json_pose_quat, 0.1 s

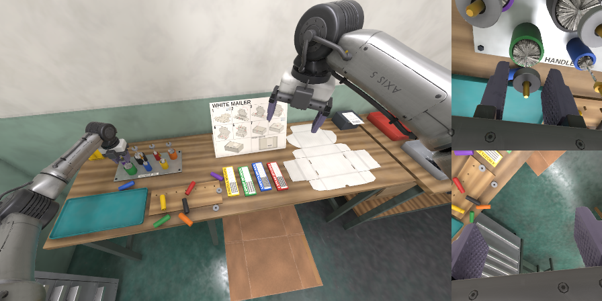R 582 19 491, 0 0 -100, 0 -100 0, 94. L 453 676 124, 0 0 -100, 57 -82 0, 37. Camera 230 33 741, 59 27 -76, 42 -91 0
{"right": {"position": [0.582, 0.019, 0.491], "rotation": [0.000, -1.000, 0.000, 0.000], "gripper": 0.094}, "left": {"position": [0.453, 0.676, 0.124], "rotation": [0.001, 0.954, 0.300, -0.002], "gripper": 0.037}}

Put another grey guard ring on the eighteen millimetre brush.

{"left": {"position": [0.453, 0.676, 0.129], "gripper": 0.043}}
